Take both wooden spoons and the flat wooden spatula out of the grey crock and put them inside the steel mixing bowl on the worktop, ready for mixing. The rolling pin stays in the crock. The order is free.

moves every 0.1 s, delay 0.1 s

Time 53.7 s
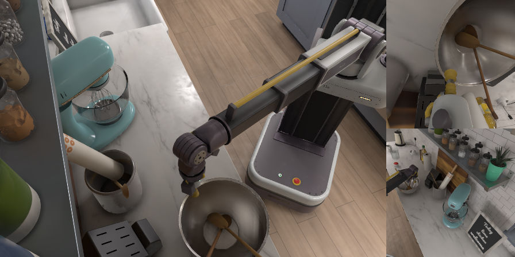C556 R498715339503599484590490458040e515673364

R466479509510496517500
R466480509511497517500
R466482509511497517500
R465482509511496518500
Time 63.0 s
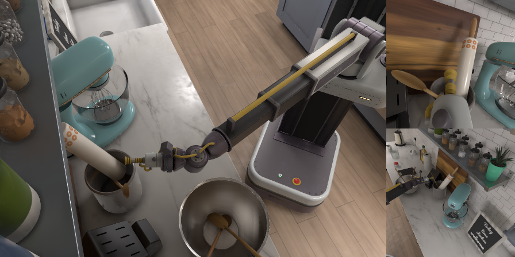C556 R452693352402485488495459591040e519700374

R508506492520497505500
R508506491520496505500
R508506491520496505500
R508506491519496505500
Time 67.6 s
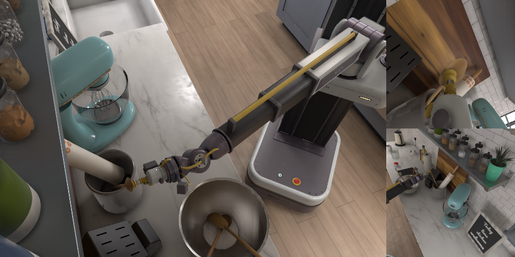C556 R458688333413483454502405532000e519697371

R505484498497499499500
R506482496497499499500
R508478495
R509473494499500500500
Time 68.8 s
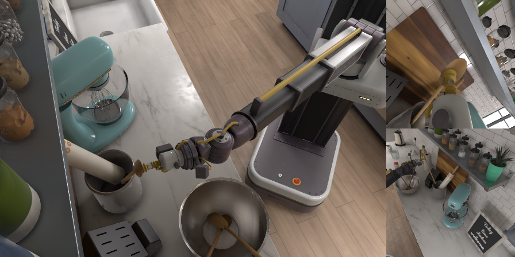C556 R470653327410483459500408539000e531666364

hold
hold
R500500500
hold
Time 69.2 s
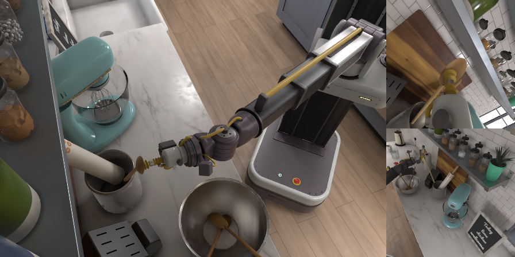C556 R471649326410483460500408539000e532663363

hold
R503496499499502495500
R505492499498504490500
R508492498498505486500
R508497498498504484500
R507504499498504481500
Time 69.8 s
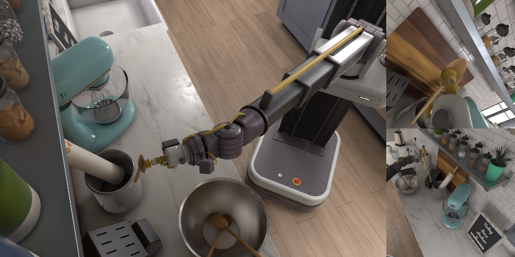C556 R473647326407492464492409541000e534657361

R506509499498504480500
R505512500499504480500
R505515500499504480500
R505518501498503479500
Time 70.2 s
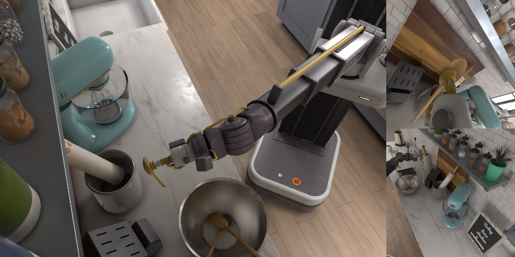C556 R476650325406516469472415544000e537649358

R505519501498503479500
R505520501498503479500
R505521501499503480500
R506523501499503480500
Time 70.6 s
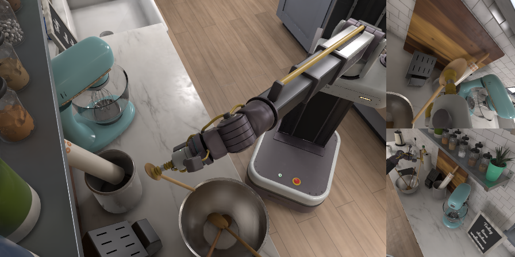C556 R478657326413540473451427548000e536645356

R506524501498503480500
R507525501498503479500
R507525501498502479500
R508525501498502479500
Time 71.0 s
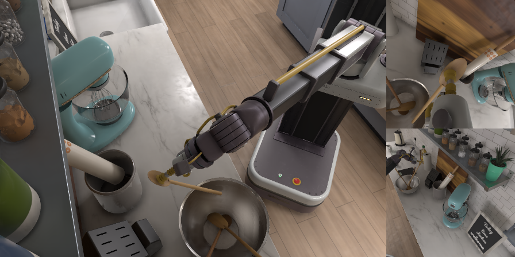C556 R480666326425562475436443551000e532644356

R508526501498502480500
R509527501499503480500
R509527502499503480500
R510527501499503479500
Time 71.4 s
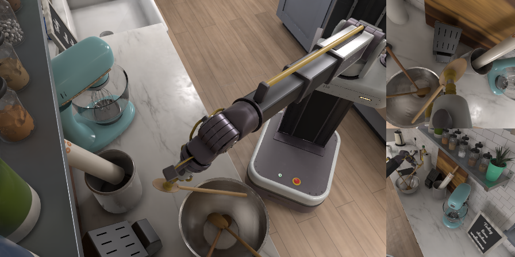C556 R483676326444579475425464555000e527646355

R510527501498502479500
R511529501498503479500
R512529502498503480500
R513529501498503480500
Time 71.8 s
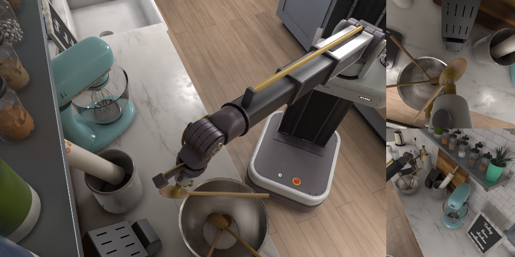C556 R487687327467591476420487558000e521650356

R514529500498502480500
R514530500498502479500
R515530501499503479500
R516532501499503479500
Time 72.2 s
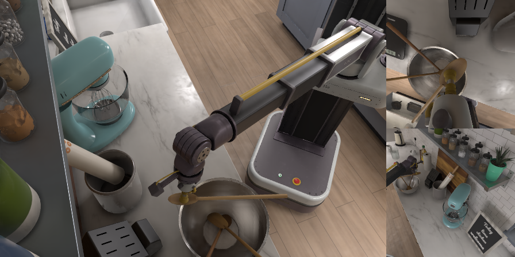C556 R493699327492596474421510561000e515658356

R517534500499503480500
R518536499498503480500
R518539498498503480500
R519542497498502481500
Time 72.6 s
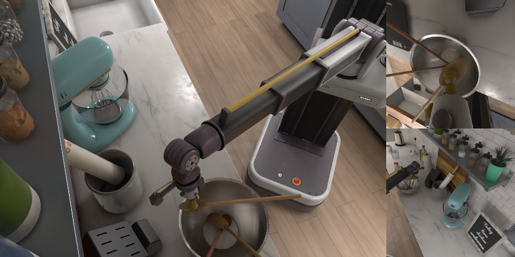C556 R499712327517595473430531564000e510670357

R519545496499502482500
R518544495499502485500
R515540494499502490500
R513534494500501494500
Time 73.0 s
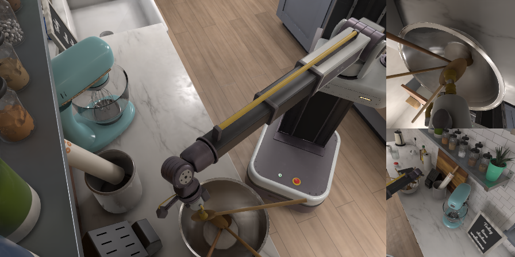C556 R507729326538587470441548565000e507688357

R511529495500501497500
R508523495
R506517496
R504510497
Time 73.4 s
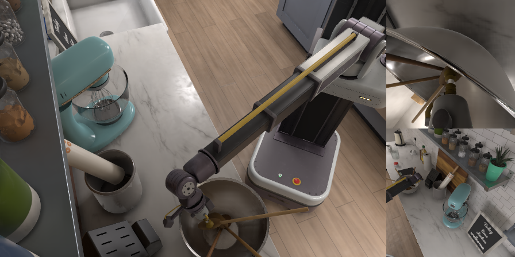C556 R511741324543585469445551566000e509700355

hold
hold
hold
R499500500500500500530
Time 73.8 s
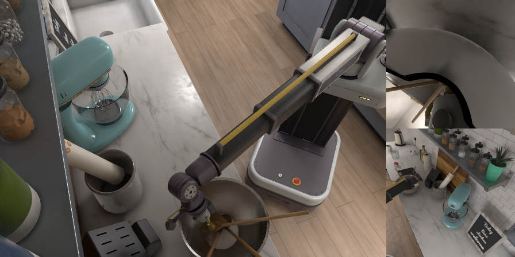C556 R512743323543585469445551566000e510702355

hold
R500500500
hold
hold
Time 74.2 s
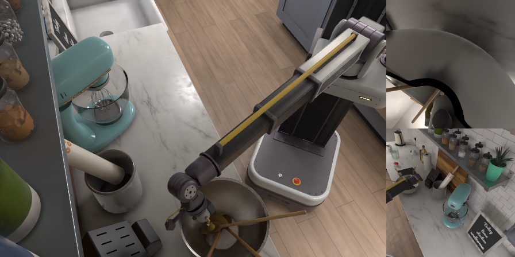C556 R512744323543585469445551566040e510702355

hold
R498495502
R494488505
R489478507
R486470507499500500500
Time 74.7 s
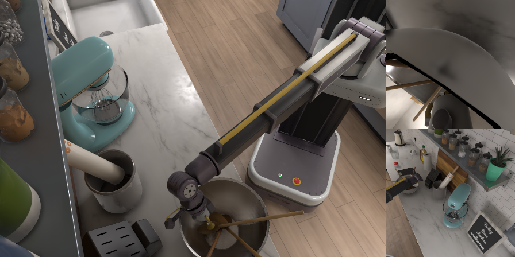C556 R511741324543585469445551566040e509700355

R483462506498501501500
R480455506497502502500
R479453506497503503500
R479452506497502503500
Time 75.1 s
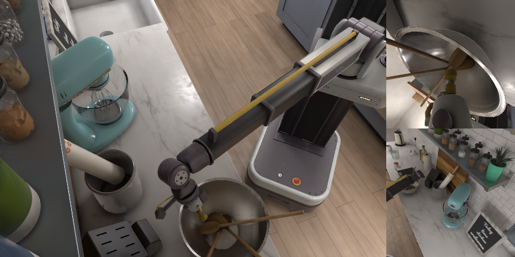C556 R505728326541585467445552565040e504688358

R481456505498502503500
R484462505498502502500
R488473503
R493484502499501501500
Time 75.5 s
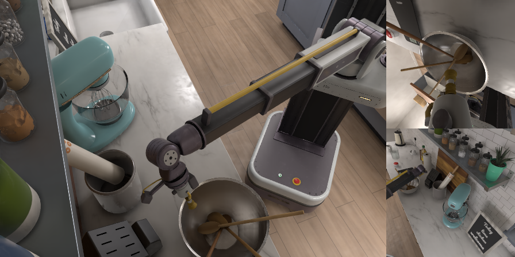C556 R497711328537585463445552565040e499673362

R497494500
R500498500
hold
hold
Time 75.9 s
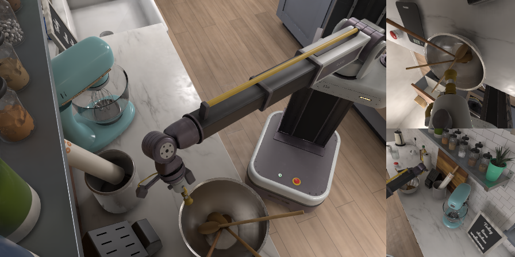C556 R495706329536585462445552565040e497669362

hold
hold
hold
hold
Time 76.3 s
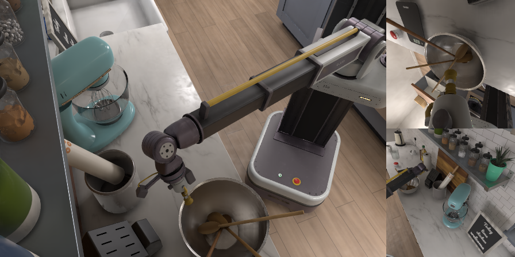C556 R495706329536585462445552565040e498669362

hold
hold
hold
hold
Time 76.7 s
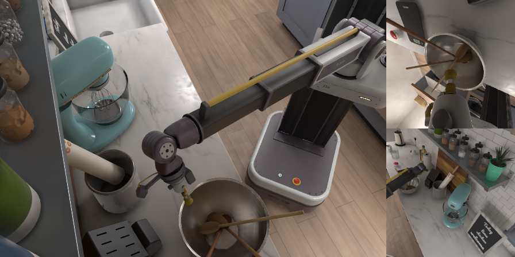C556 R495706329536585462445552565040e498669362

done
